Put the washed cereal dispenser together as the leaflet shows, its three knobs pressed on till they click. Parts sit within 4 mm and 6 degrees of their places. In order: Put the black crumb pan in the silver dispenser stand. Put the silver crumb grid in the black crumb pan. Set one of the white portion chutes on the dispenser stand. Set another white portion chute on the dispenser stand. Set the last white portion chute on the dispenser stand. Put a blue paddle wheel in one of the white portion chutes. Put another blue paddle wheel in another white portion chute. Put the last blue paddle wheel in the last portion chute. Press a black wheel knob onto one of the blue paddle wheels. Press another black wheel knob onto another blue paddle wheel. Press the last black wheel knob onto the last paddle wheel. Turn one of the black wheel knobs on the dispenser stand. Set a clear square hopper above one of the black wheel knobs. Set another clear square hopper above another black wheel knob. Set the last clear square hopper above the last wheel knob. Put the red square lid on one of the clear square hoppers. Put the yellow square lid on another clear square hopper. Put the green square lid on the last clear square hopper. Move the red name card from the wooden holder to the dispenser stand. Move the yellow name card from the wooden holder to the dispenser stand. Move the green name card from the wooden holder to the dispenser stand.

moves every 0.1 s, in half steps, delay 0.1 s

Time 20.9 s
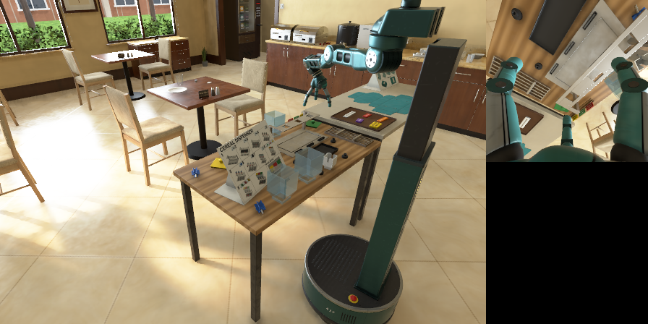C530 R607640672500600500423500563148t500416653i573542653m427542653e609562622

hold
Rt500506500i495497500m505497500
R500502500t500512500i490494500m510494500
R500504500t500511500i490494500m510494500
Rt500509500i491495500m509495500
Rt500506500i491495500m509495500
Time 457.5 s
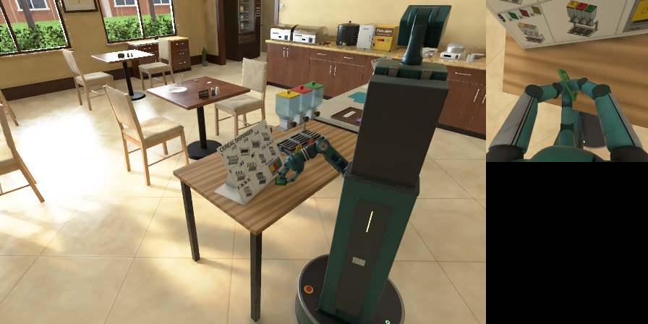C530 R541688535454588510584540536000t500494651i510506652m494503652e633676508

B548502534
B546501532
B543501529
B540501529
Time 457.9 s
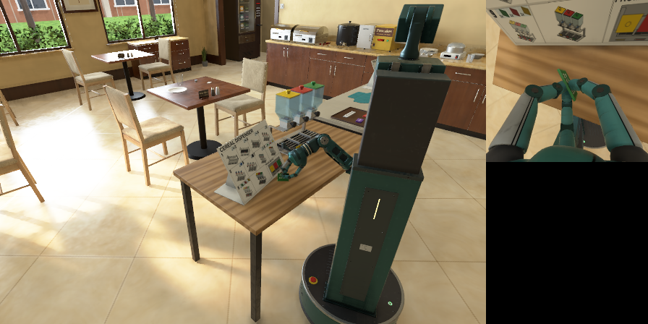C530 R545688545453588505580540545000t500494651i510506652m494503652e640676528

B537501527
B534501524
B531501521
R500500500 B528500519
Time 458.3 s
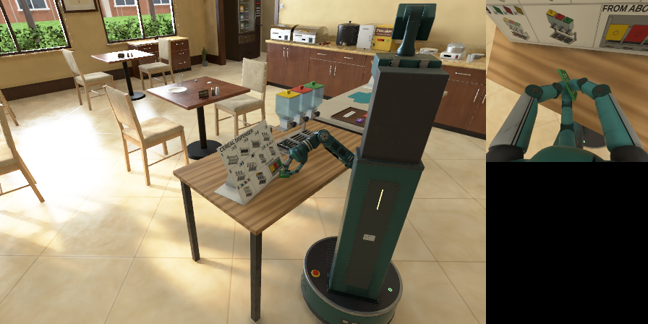C530 R547688551453588501576540552000t500494651i510506652m494503652e643676543

B525500516
R500500500 B522500516
B518500514
B515500511
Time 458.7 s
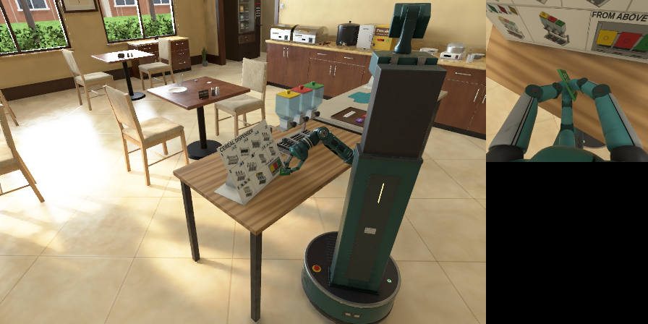C530 R549688557453588498573540556000t500494651i510506652m494503652e645676554

B512500509
B508500508
B504500506
hold
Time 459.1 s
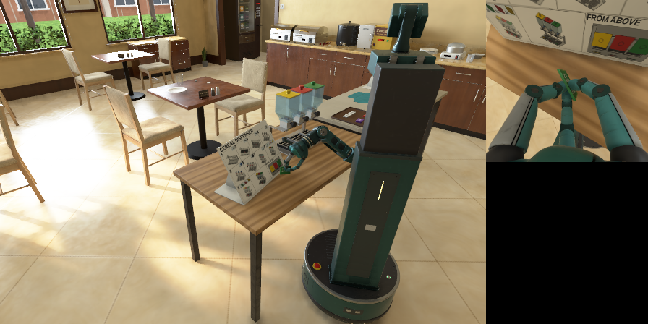C530 R549688559453588497571540557000t500494651i510506652m494503652e646676560

hold
hold
hold
hold
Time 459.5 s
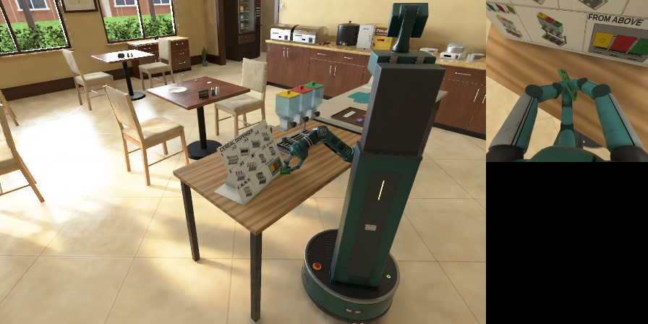C530 R549688559453588497571540558000t500494651i510506652m494503652e646676560

R506502510504496500500
R511504522512490497500
R521510543523484496500
R529518564535480493500
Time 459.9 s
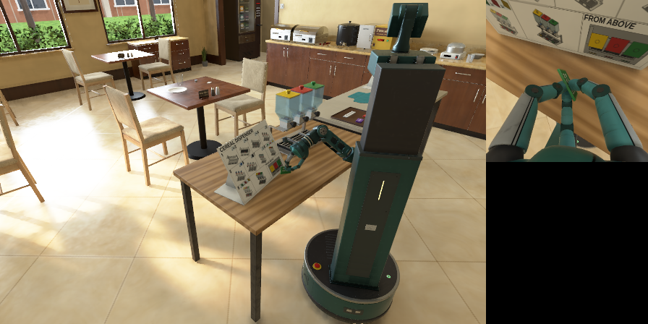C530 R551688562454589501568535564000t500494651i510506652m494503652e645676560

R535524582546476491500
R538526594552474490500
R537526597555472490500
R533524594554470489500
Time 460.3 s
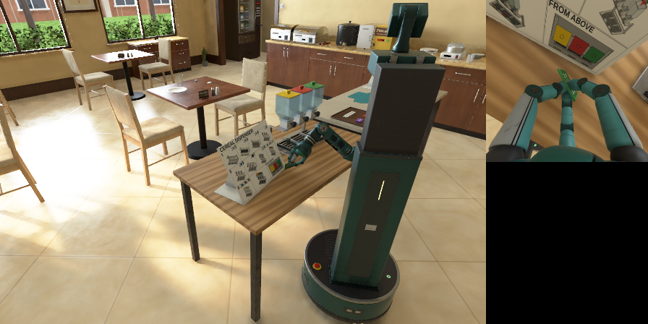C530 R559694582457587524556504583000t500494651i510506652m494503652e647676561

R531520591553468487500
R529516587553466487500
R528514581552466485500
R524510574551464483500
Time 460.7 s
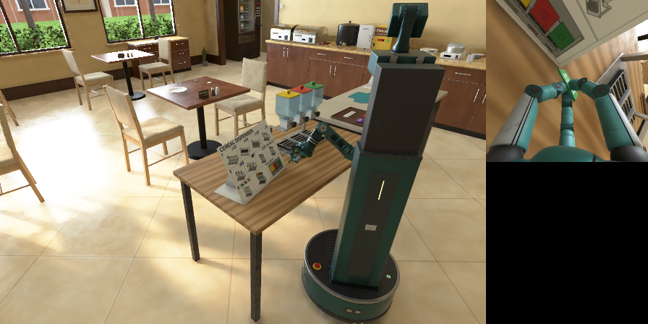C530 R566698602456577546532466588000t500494651i510506652m494503652e648676561

R519506570550462482500
R519502566547462481500
R516498558546462479500
R514494550543460479500
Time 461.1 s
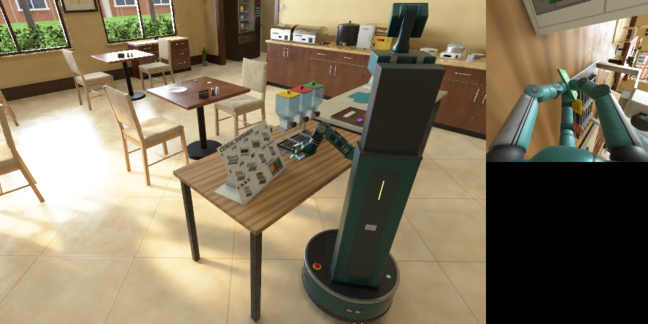C530 R571699618450564558501433574000t500494651i510506652m494503652e648676561

R512488544541458475500
R511484538540458474500
R510482532538456475500
R513480525536456474500
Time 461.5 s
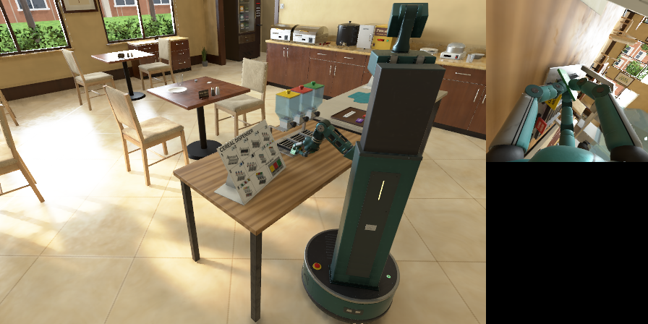C530 R573696627442556559467417545000t500494651i510506652m495503652e648676563

R515476521534456470500
R515474517531454470500
R516474516530454468500
R522474513529454466500
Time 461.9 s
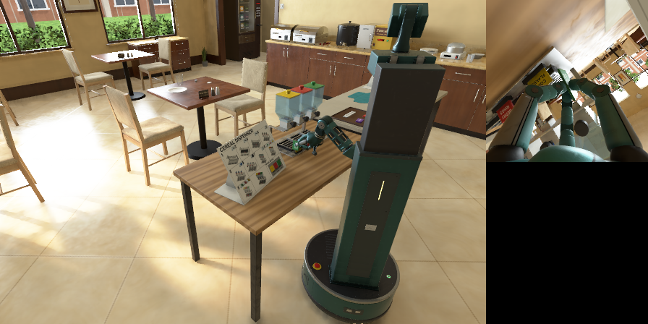C530 R577690631434556551439421508000t500494651i510506652m495503652e646676564

R526476512526454466500
R530476515525456464500
R535480519524456462500
R540484520520456460500
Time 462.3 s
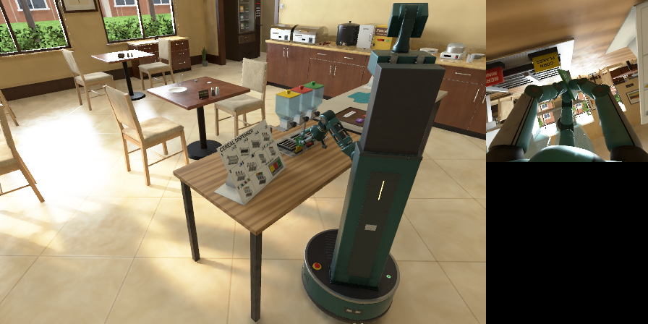C530 R583685634435565540424442470000t500494651i510506652m495503652e645676567

R547488523516456457500
R550490528515458456500
R554496535514460454500
R559502539512462451500
